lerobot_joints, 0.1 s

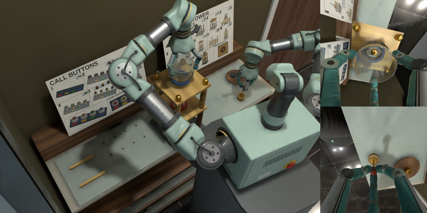R joints 98 50 -111 117 -119 88 -107, 433 -248 103, 0 0 -100, 84 -54 0, 10, tips 0 -13 146, 11 7 146, -11 7 145. L joints 121 31 -82 100 -108 135 -99, 410 127 429, -1 -2 -100, -57 -82 2, 92, tips 0 57 147, 48 -25 147, -46 -25 147. Torso joints 331. Base. Camera -392 571 1345, 56 -25 -79, -41 -91 0
{"right_j1.pos": 97.8, "right_j2.pos": 50.5, "right_j3.pos": -111.4, "right_j4.pos": 117.3, "right_j5.pos": -118.7, "right_j6.pos": 87.6, "right_j7.pos": -106.6, "right_grip.pos": 7, "right_thumb_x.pos": 0.0, "right_thumb_y.pos": -13.2, "right_thumb_z.pos": 145.6, "right_index_x.pos": 11.1, "right_index_y.pos": 6.7, "right_index_z.pos": 145.9, "right_middle_x.pos": -11.4, "right_middle_y.pos": 6.6, "right_middle_z.pos": 145.1, "left_j1.pos": 121.2, "left_j2.pos": 30.9, "left_j3.pos": -82.1, "left_j4.pos": 100.3, "left_j5.pos": -108.0, "left_j6.pos": 135.2, "left_j7.pos": -98.8, "left_grip.pos": 65, "left_thumb_x.pos": 0.0, "left_thumb_y.pos": 56.6, "left_thumb_z.pos": 146.8, "left_index_x.pos": 47.5, "left_index_y.pos": -24.7, "left_index_z.pos": 146.7, "left_middle_x.pos": -46.4, "left_middle_y.pos": -24.7, "left_middle_z.pos": 146.8, "t1.pos": 331.5, "forward.pos": 0.0, "left.pos": 0.0, "turn_left.pos": 0.0}

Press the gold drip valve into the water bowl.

{"right_j1.pos": 97.8, "right_j2.pos": 50.5, "right_j3.pos": -111.4, "right_j4.pos": 117.4, "right_j5.pos": -118.7, "right_j6.pos": 87.7, "right_j7.pos": -106.6, "right_grip.pos": 0, "right_thumb_x.pos": 0.0, "right_thumb_y.pos": -2.1, "right_thumb_z.pos": 140.6, "right_index_x.pos": -4.5, "right_index_y.pos": -3.0, "right_index_z.pos": 136.1, "right_middle_x.pos": 3.2, "right_middle_y.pos": -1.1, "right_middle_z.pos": 136.3, "left_j1.pos": 119.4, "left_j2.pos": 31.5, "left_j3.pos": -81.5, "left_j4.pos": 102.3, "left_j5.pos": -108.3, "left_j6.pos": 133.9, "left_j7.pos": -96.8, "left_grip.pos": 54, "left_thumb_x.pos": 0.0, "left_thumb_y.pos": 33.9, "left_thumb_z.pos": 144.3, "left_index_x.pos": 18.6, "left_index_y.pos": -5.7, "left_index_z.pos": 140.7, "left_middle_x.pos": -19.3, "left_middle_y.pos": -6.9, "left_middle_z.pos": 140.8, "t1.pos": 331.5, "forward.pos": -0.1, "left.pos": -0.1, "turn_left.pos": 0.0}
